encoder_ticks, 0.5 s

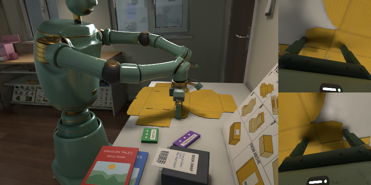R joints 87 13 -73 50 103 -106 69, 663 -138 14, 0 2 -100, -2 -100 -2, 110. L joints 102 12 -110 48 130 -86 58, 663 142 15, -2 -4 -100, -1 -100 4, 110. Torso joints 199. Base. Camera 700 -968 440, -25 90 -37, 97 24 -6
3041,2194,1220,2613,3224,838,2835,110,3212,2188,793,2592,3529,1065,2707,110,199,0,0,2048

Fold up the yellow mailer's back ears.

3051,2197,1227,2629,3238,827,2844,110,3227,2196,801,2612,3536,1060,2714,110,198,0,0,2048
